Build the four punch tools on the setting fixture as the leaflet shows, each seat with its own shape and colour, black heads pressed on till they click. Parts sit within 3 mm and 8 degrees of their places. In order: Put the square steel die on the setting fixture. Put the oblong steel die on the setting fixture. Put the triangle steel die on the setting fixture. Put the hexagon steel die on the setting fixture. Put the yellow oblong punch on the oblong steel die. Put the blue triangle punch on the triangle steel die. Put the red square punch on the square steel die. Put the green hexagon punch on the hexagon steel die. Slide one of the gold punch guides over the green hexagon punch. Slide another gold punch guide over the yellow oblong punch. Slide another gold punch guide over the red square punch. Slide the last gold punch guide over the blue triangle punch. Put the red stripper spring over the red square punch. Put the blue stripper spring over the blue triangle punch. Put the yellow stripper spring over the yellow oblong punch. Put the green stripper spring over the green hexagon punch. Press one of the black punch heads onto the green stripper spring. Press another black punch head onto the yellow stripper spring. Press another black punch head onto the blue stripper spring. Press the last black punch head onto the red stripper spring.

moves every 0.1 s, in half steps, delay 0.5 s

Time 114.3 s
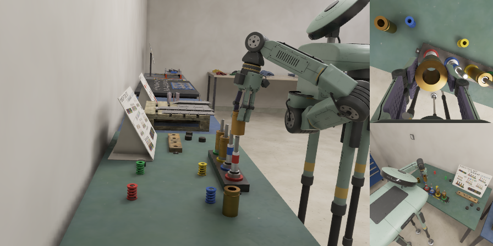C513 R550555535481598492459500591046e629533493

R502580500e510538488
R502578500e508536490
R502572500e508534490
R500560500e506528492
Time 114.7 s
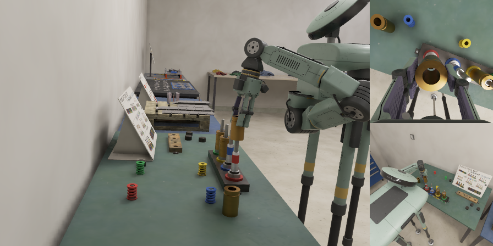C513 R550561535481598492459500591046e633532494

R500542502e504518494
R502522502e502512496
R502508500e502506498
Re502500500
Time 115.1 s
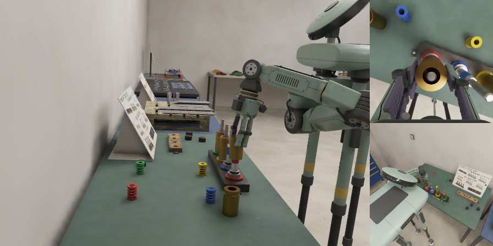C513 R550579535481598492459500591046e635540492

hold
hold
R500502500500500500517
hold
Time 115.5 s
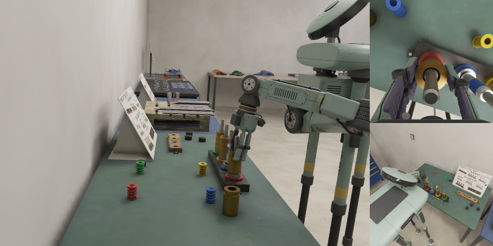C513 R550590535481598492459500591046e636545491

hold
hold
hold
hold
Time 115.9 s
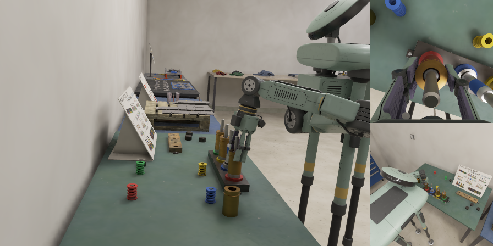C513 R550591535481598492459500591046e636545491

R500484500
R500456500
R494434492
R486422476502500498500e490464510
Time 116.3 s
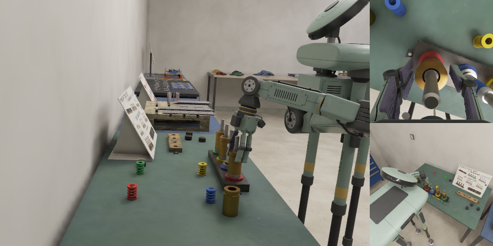C513 R550591535481598492459500591063e636545490

R477436458502500494500
R469470440502500492500
R465502420504500490500
R467526404504500490500e486522492
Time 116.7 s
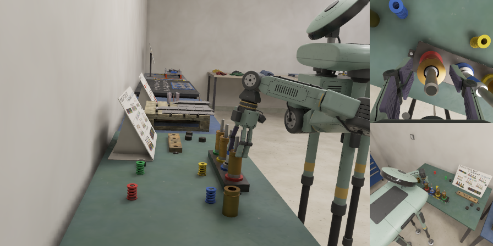C513 R550585535481598492459500591063e636544491

R473540392504500490500e490526492
R481544386504500488500e498500500
R491542386504500488500e500492502
R501536398502500492500e498506498
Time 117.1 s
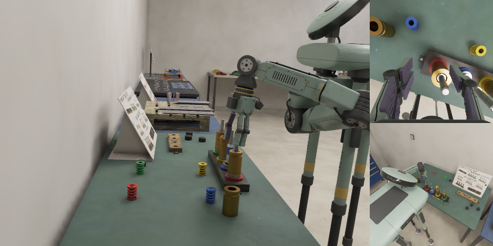C513 R544574524486599494459500591063e633539492

R507532414500500494500e498514496
R509526434500500494500e496514496
R506516462e498508498
R502506486
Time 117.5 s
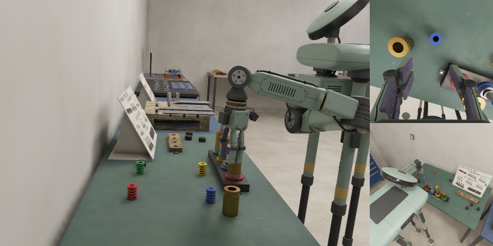C513 R539582500495600499459499591063e630542490

hold
hold
hold
R500524498
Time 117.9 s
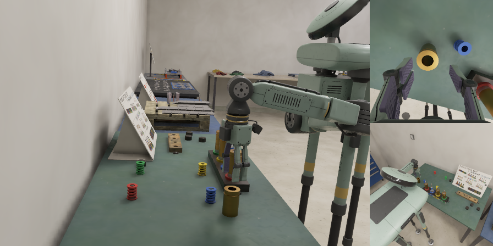C513 R540588483500600501459499591063e629544490

R502546498
R502556500
R500554500e504522496
R500542500
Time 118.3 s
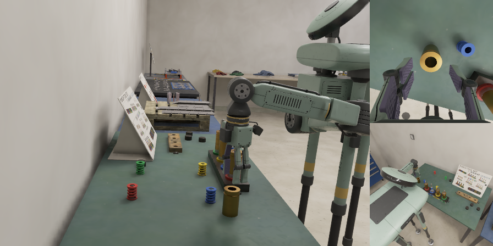C513 R541589483500600500459500591063e629545490

R500530500500500500460
R500516500500500500460
R500506500500500500460
R500500500500500500460
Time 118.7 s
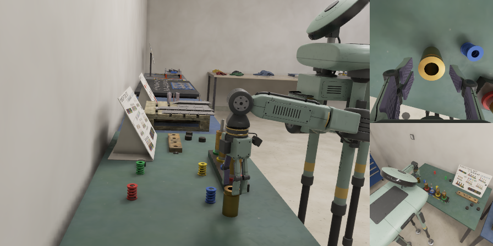C513 R541598482500600500459500591063e630549489

R500500500500500500460
R500500500500500500490
R500500500500500500490
R500500500500500500490
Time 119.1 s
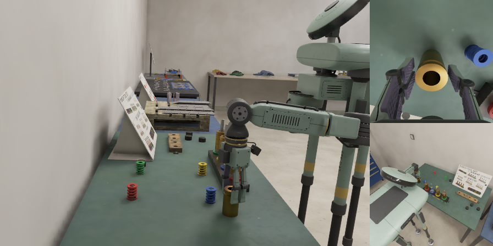C513 R541604482500600500459500591054e630552488

hold
hold
R502476510
R502448524
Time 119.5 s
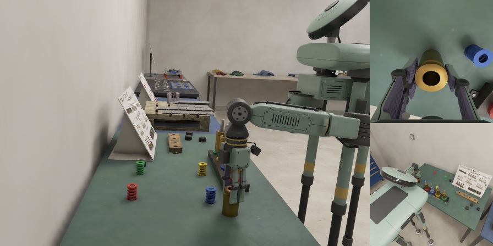C513 R541604482500600500459500591046e630552488

R503422548500502500500e502456508
R507408568500506500500e502450510
R509406578500506500500e500450512
R507406582500506500500e494446514
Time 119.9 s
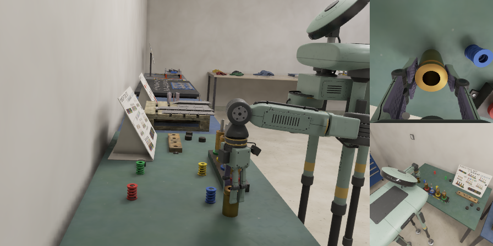C513 R541604483500600500459500591046e630552488

R507406584500506500500e490450514
R507406584500504500500e488448516
R509408582500504500500e486444520
R509408586502506500500e476456516
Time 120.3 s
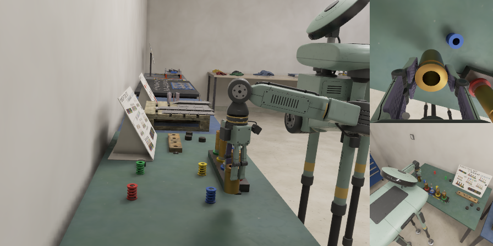C513 R542588494500600500462500592046e631545490

R509422590502506500500e464478508
R509440592500506500500e454490503
R509464604500508500500e448492503
R511480614500508500500e444490505
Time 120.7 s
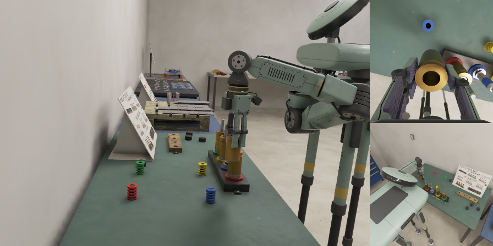C513 R544568513500600500465500594046e629534493

R511490610502508500500e444490507
R509494598502506500500e442494509
R507504570502504498500e456498507
R503512544
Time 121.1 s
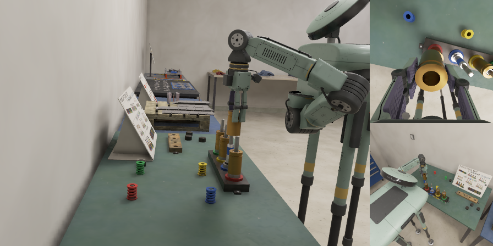C513 R546554533500600500469500595046e622527495

R502510520
hold
R500496500
hold
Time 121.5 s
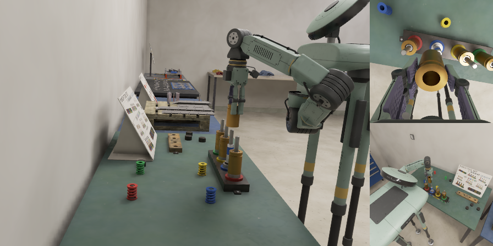C513 R548553555500600500474500597046e610526497

hold
hold
R500498500
R500506500
R502524500
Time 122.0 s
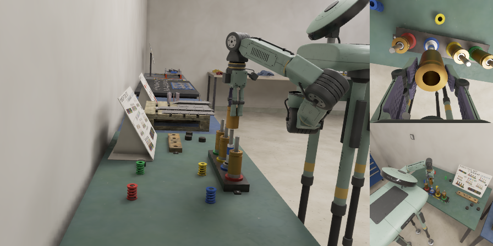C513 R548555559500600500475500597046e607526497

R502542500
R500562500
R500574500e504534484
R500580500e502534486
R502578500e504534486
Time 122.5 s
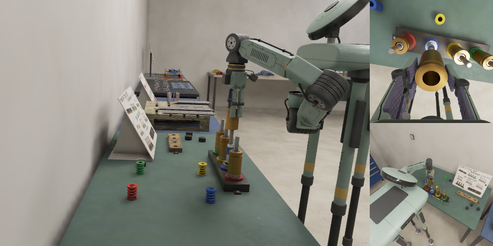C513 R548557559500600500475500597046e607526497

R502570500e502532488
R500558500e500526492
R500542500e500520494
R502526500e502512496
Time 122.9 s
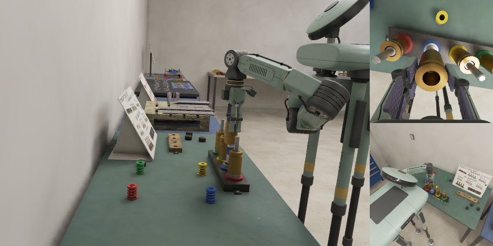C513 R548573559500600500475500597046e607533494

R502508500
hold
hold
R500502500500502500517
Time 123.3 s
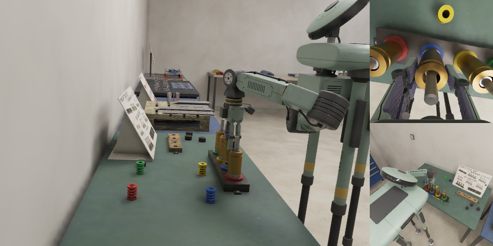C513 R548589559501600500475500597046e607540492

hold
hold
hold
hold
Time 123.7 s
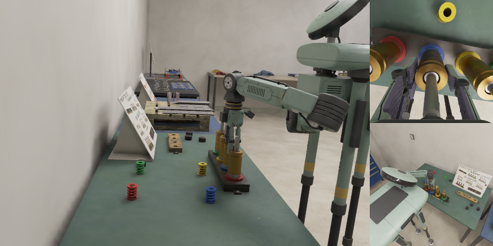C513 R549591559500600500475500597046e607542491

hold
R498484500
R498456500
R488444492
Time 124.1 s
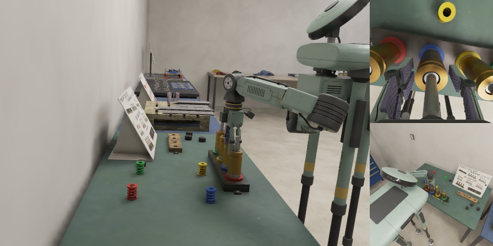C513 R549591559500600500476500597063e607542491

R472448480
R448466463
R425486447e476498506
R407504435498500500487e468502506
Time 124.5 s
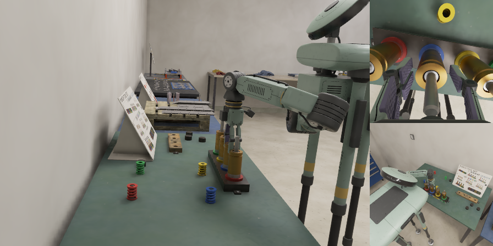C513 R548589559500600500476500597063e607542491

R401518431
R399526429
R401530429
R401528429e452518511
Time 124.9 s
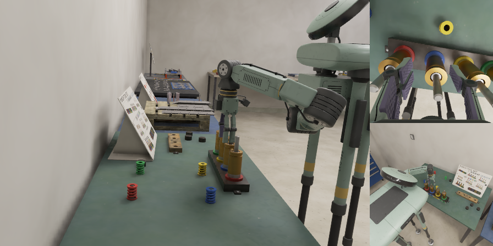C513 R540579553501600501476499597063e605539493

R399528429e446512517
R399528429e442516521
R399530431e438516527
R399530429e430514535
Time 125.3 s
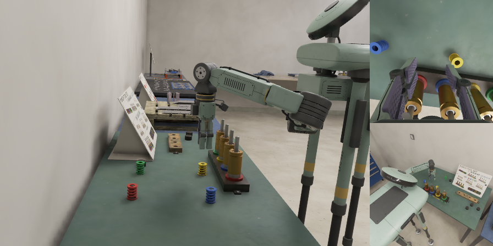C513 R518583538501600501476500597050e596541494

R399528429e425514543
R403526433498498504500e423516551
R407526437e415512565
R425522447
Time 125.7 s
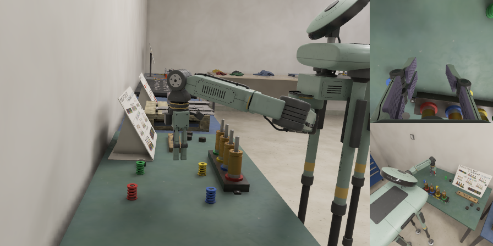C513 R496589523502600501476500597050e583545498

R444514461
R466510476
hold
hold
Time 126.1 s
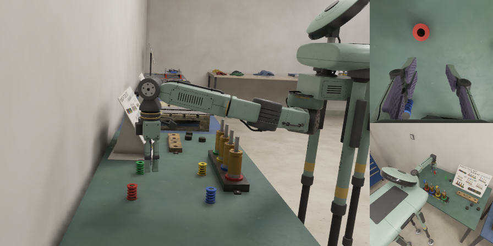C513 R475595507501600501475499597050e565549508

R498500498
hold
hold
R500522500
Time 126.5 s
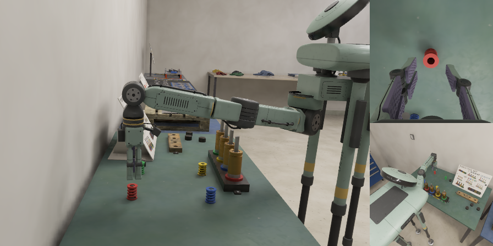C513 R464598500501600501475499597050e551551522

R502544502
R502554502
R500550500
R500540500
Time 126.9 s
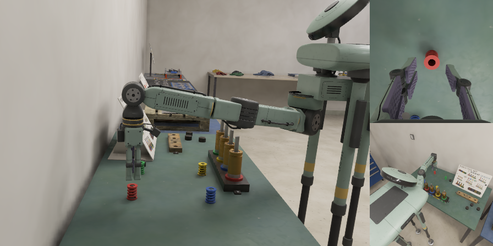C513 R464598500500600500475500597050e551551523

R500528500500500500460
R500516500500500500460
R500506500500500500460
R500502500500500500460
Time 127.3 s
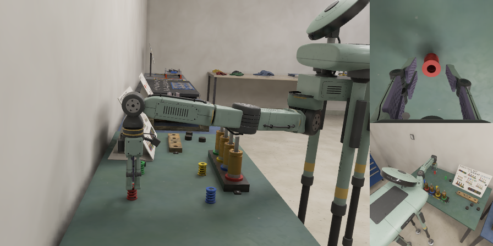C513 R464607501500600500475500597050e552555520

R500500500500500500461
hold
hold
hold
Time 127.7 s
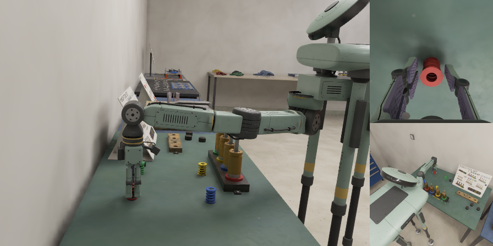C513 R464613500500600500475500597043e553558519

hold
R514476506e516484482
R532452512e538470462
R558434523e565464443
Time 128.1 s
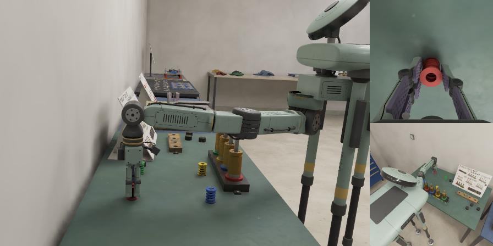C513 R464613500500600500475500597032e553559519

R582432533e581462435
R598432539
R605434543
R607436545e587470457
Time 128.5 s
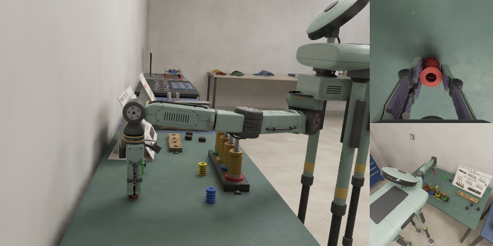C513 R466609501500600499475501597032e554557517

R607436543e582464467
R607436543e582470473
R607438545e578472479
R605440543e574468487
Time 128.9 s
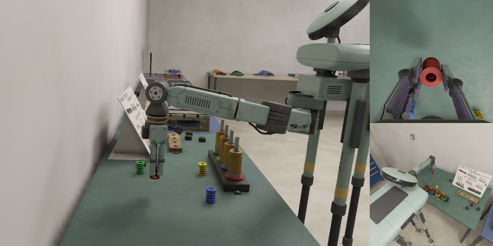C513 R484595509499600499475501597032e571549503

R605436543e574470491
R607436545e572472495
R605440543e570472499
R599450541e576460507
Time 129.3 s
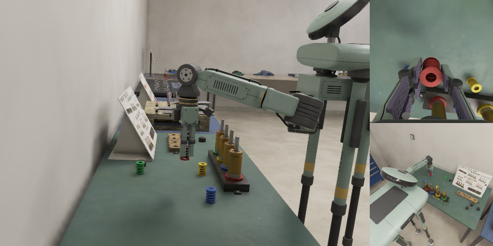C513 R508581518499600499475501597032e591543495

R590464537e578456513
R568488529e560476509
R544508519e536500500
R520510508e516506498
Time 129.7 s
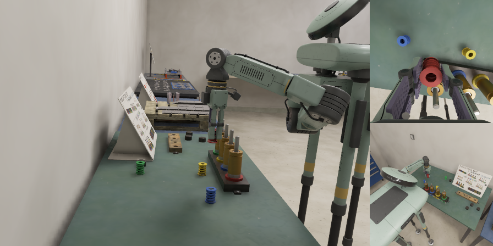C513 R531568528499600499475501597032e608536493

hold
hold
hold
R500504500
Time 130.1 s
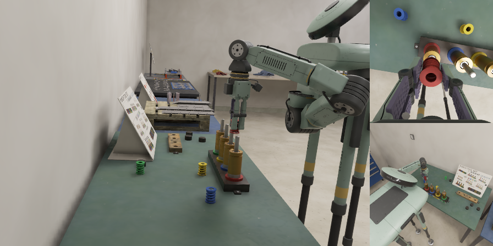C513 R548563535499600499475501597032e624529494

R500510500
R500526500
R500544500
R502554500
R500556500e506524492
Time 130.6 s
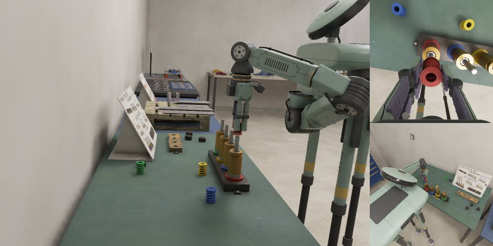C513 R550564535500600500475500597032e626530494

R500542500e506514496
R500528500
R500512500
R500504500
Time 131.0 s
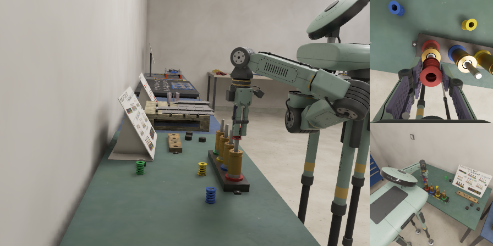C513 R550569535500600500475500597032e626533493

hold
hold
R500502500500502500518
hold
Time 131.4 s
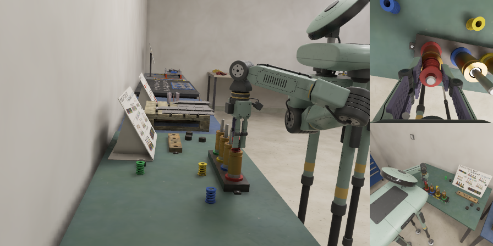C513 R550579535500600500475500597032e627537492

hold
hold
hold
hold
R500486500
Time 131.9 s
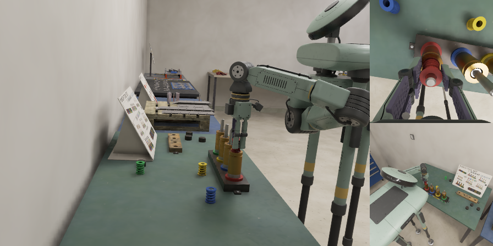C513 R550580535500600500475500597033e627537492

R500460500
R494444492
R486444482
R476466466e490484506
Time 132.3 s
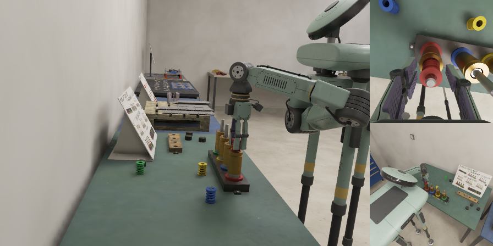C513 R550580535500600500476500597050e627537492

R467496450
R461530438
R457560435
R455576433e484542486
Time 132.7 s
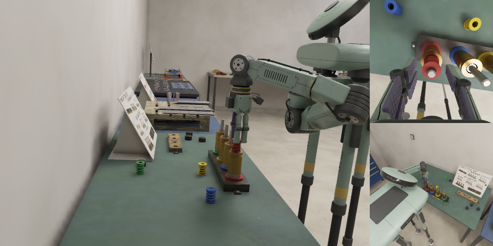C513 R549572535500600500476500597050e626535492

R455582431e484542488
R457580435e482542490
R461572442e482538492
R469560452
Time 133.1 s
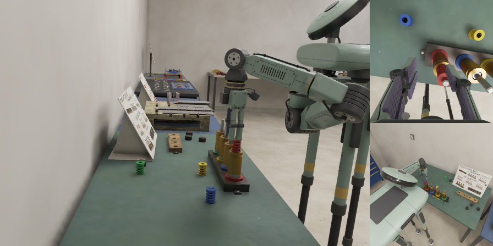C513 R543571524500600500476500597050e623535492

R476546464
R486528480
R494512492
hold
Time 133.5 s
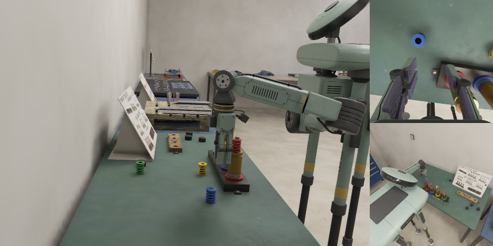C513 R533587510501600501476500597050e619545489

R500500500
hold
R500512500
R500534498
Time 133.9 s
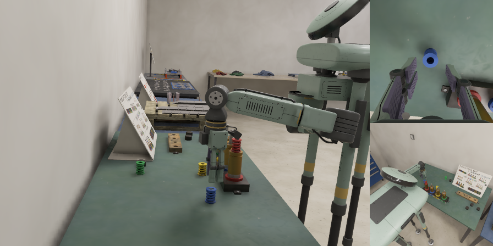C513 R527598502500600500476500597050e616550488

R500550498
R500554500e506524496
R500546500e504516498
R500534500
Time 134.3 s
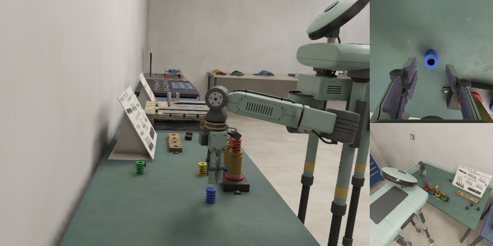C513 R527598502500600500476500597050e616551488

R500520500500500500460
R500508500500498500460
R500504500500500500460
R500502500500500500460
